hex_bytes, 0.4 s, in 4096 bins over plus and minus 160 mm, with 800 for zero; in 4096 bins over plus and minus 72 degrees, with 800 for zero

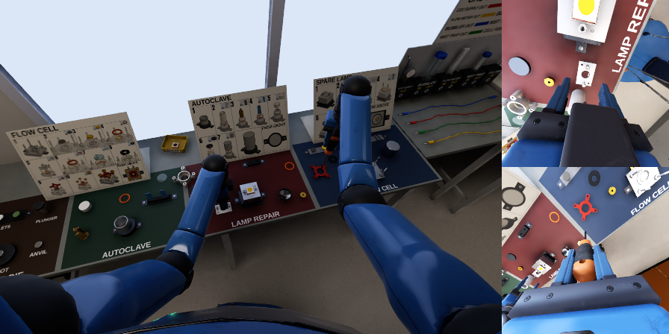R 282 638 544, 0 100 0, 96 0 -29, 32. L -108 828 426, 0 100 0, 25 0 -97, 56. Base. Camera 910, 0 82 57, 100 0 0

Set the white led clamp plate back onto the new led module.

800800800800800800FF57E18008D080080080066D800800800
